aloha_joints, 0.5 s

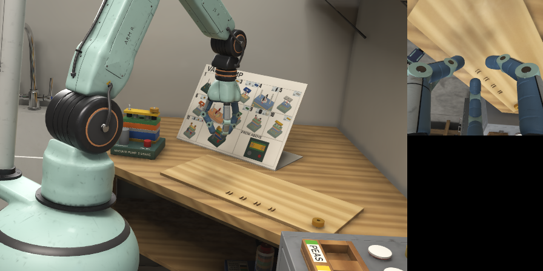R joints 2 14 108 1 50 69, 441 -18 158, 1 0 -100, 32 -95 0, 35, tips 0 -26 146, 22 13 146, -22 13 147. Torso joints 275. Base. Camera -626 -762 558, 76 57 -31, 62 -78 7
[0.041, 0.251, 1.880, 0.009, 0.867, 1.202, 0.24, 0.000, -0.026, 0.146, 0.022, 0.013, 0.146, -0.022, 0.013, 0.147, 0.275, 0.000, 0.000, 0.000]

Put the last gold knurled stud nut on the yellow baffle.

[0.368, 0.311, 1.881, 0.061, 0.817, 0.587, 0.24, 0.000, -0.026, 0.146, 0.021, 0.013, 0.147, -0.022, 0.014, 0.147, 0.275, 0.000, 0.000, 0.000]
